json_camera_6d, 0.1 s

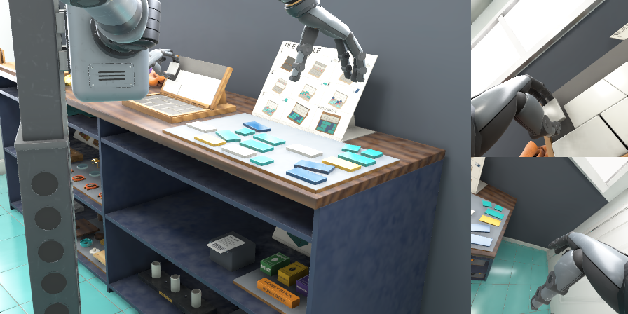R 171 -160 1075, -2 95 32, 96 -7 27, 96, tips 17 -13 122, 29 106 123, 6 107 125, -18 107 121. L -254 -358 2222, 64 31 71, -40 92 -4, 46, tips 16 -15 123, 26 -77 125, 6 -76 125, -14 -43 56. Base. Camera 528, 3 -94 -33
{"right": {"position": [0.171, -0.160, 1.075], "rotation": [-0.276, -0.311, 0.909, 0.961, -0.066, 0.269], "gripper": 0.096, "thumb": [0.017, -0.013, 0.122], "index": [0.029, 0.106, 0.123], "middle": [0.006, 0.107, 0.125], "ring": [-0.018, 0.107, 0.121]}, "left": {"position": [-0.254, -0.358, 2.222], "rotation": [0.657, 0.260, -0.708, -0.400, 0.916, -0.035], "gripper": 0.046, "thumb": [0.016, -0.015, 0.123], "index": [0.026, -0.077, 0.125], "middle": [0.006, -0.076, 0.125], "ring": [-0.014, -0.043, 0.056]}, "base": [0.000, 0.000, 0.000]}

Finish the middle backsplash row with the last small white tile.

{"right": {"position": [0.171, -0.160, 1.074], "rotation": [-0.276, -0.311, 0.909, 0.961, -0.067, 0.269], "gripper": 0.096, "thumb": [0.017, -0.013, 0.122], "index": [0.029, 0.106, 0.124], "middle": [0.006, 0.107, 0.125], "ring": [-0.018, 0.107, 0.121]}, "left": {"position": [-0.253, -0.357, 2.222], "rotation": [0.657, 0.260, -0.708, -0.400, 0.916, -0.035], "gripper": 0.031, "thumb": [0.018, -0.026, 0.123], "index": [0.026, -0.074, 0.125], "middle": [0.006, -0.070, 0.123], "ring": [-0.013, -0.043, 0.056]}, "base": [0.000, 0.000, 0.000]}
